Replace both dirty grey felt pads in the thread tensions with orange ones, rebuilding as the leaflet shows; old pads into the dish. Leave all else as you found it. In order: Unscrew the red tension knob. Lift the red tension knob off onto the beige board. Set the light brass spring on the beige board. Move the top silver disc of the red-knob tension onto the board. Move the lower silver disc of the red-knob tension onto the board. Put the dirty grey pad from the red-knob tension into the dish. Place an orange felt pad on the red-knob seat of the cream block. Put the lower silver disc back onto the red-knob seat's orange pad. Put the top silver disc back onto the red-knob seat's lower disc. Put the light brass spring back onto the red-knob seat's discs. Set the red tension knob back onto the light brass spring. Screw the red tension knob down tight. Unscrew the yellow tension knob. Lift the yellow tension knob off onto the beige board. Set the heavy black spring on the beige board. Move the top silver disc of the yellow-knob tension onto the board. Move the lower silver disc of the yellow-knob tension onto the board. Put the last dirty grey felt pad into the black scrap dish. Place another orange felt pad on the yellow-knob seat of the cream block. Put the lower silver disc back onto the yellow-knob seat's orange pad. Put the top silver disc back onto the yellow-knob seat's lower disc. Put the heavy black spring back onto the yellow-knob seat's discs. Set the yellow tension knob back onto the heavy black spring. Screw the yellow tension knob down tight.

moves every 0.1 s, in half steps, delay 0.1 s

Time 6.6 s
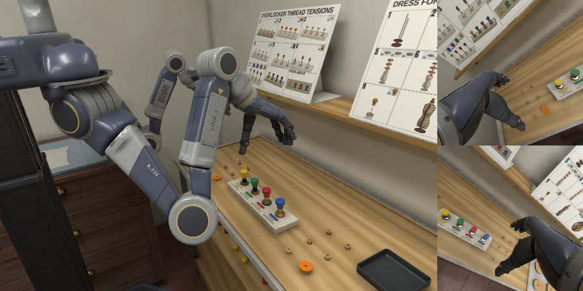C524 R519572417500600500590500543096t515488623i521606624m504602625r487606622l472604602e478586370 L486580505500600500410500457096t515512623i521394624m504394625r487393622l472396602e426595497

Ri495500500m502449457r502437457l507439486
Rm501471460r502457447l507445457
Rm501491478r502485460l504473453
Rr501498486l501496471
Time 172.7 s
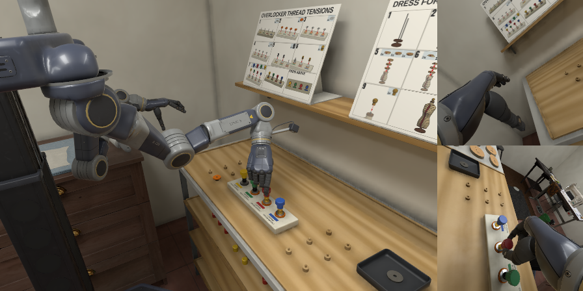C524 R525624447501600500481500402012t514528624i515565625m507545563r490543556l478542551e459582442 L440596553545587521422550463096t515512623i521394624m504394625r487393622l472396602e376608475

hold
R499498502500496503500t504512497i502489497e499494507
Rt501504499i500497499e497492510
R499498502502494501500t500499500i500501500
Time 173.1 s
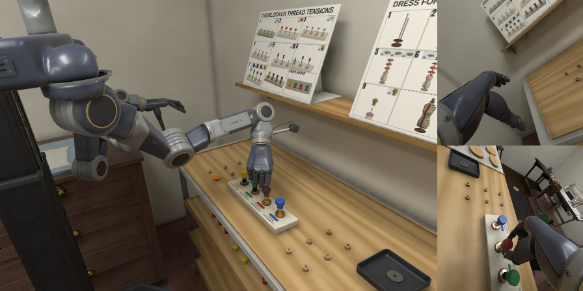C524 R525624447500600500482500402012t515528624i515565625m507545563r490543556l478542551e459582442 L440596553545587521422550463096t515512623i521394624m504394625r487393622l472396602e376608475

R500498500500488500500t500497500i500502500e489502504
R498500499500454500500t500496500i500502500
R497500500500418500500t500495500i500504500m500500501
R497498500500402500500i500504500m500499505r500500503l500499501
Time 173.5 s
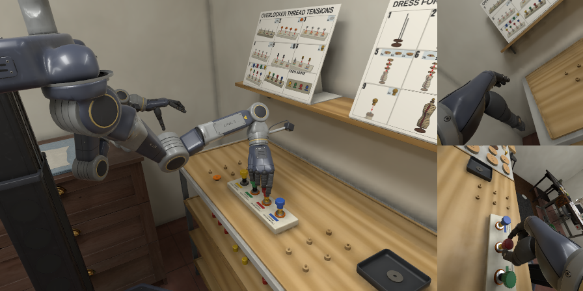C524 R525624447500600500507500400017t515524624i515568625m507545563r490543556l478542551e454584442 L440596553545587521422550463096t515512623i521394624m504394625r487393622l472396602e376608476

R498498499500400500500m500500506r500498506l501498505
R498500499500400500500m499500506r500498504l500498504
R498500499500400500500i500501500m499500506r500498506l501499506
R498498499500400500500m500499504r500499505
